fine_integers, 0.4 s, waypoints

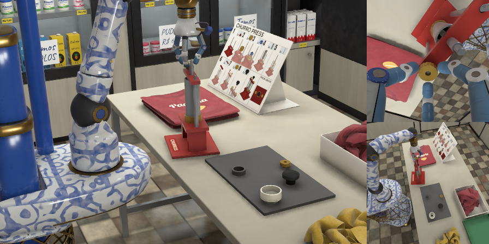R 447 220 283, 0 0 -100, -100 6 0, 34, tips 0 -24 146, 22 13 146, -22 13 147. Camera -276 -1585 851, 33 87 -37, 93 -37 -4
44714,21958,28342,21551,-22857,-3,3404,0,-2441,14647,2203,1294,14610,-2173,1257,14655

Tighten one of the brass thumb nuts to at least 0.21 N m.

44714,21959,27742,21531,-22872,-3,1451,0,-2179,14644,1808,1033,14612,-1804,1029,14652
